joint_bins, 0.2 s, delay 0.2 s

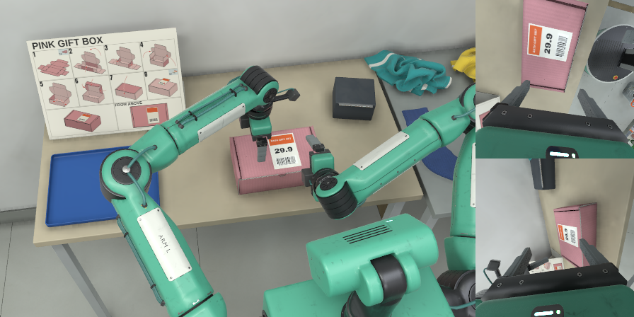R joints 114 25 -100 136 -129 101 24, 505 -67 198, 86 -7 -50, -50 4 -86, 100. L joints 113 21 -100 87 111 -89 -30, 606 46 181, 0 0 -100, -100 7 0, 100. Torso joints 466. Base. Camera -208 282 1286, 57 -13 -81, -24 -97 -1

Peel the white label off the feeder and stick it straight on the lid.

done
